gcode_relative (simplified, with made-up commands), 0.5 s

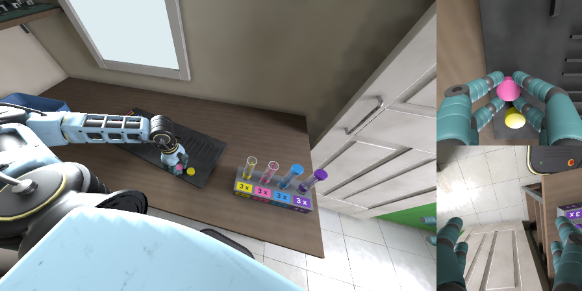R 327 -385 251, 0 0 -100, 0 100 0, 112, tips 19 -66 131, 19 66 131, -19 66 131, -19 -66 131. L 303 305 31, 0 0 -100, 100 -4 0, 9, tips 19 11 131, 19 -14 131, -19 -13 132, -19 12 131. Base. Head 26 53. Camera 118 32 566, 53 26 -80, 44 -90 0

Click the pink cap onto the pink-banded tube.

T2 G91 G1 X2.3 Y-8.1 Z35.1 A0.0 B0.1 C-1.7 S0.0
T2 M100 (thumb) 0.1 -10.7 -4.2
T2 M100 (index) 0.0 11.9 -6.1
T2 M100 (middle) 0.0 14.7 -6.7
T2 M100 (ring) 0.0 -11.8 -6.9
